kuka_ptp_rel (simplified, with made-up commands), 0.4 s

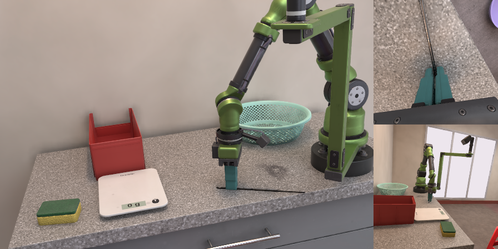R joints -51 25 -1 123 -8 37 21, 221 267 17, 0 1 -100, -33 94 1, 8. Camera -221 1122 540, 52 -78 -34, -84 -53 -7

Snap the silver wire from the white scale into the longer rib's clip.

PTP_REL {A1 -1.36, A2 -2.44, A3 0.08, A4 2.61, A5 -0.05, A6 -0.21, A7 1.55}
GRIP(0.4)
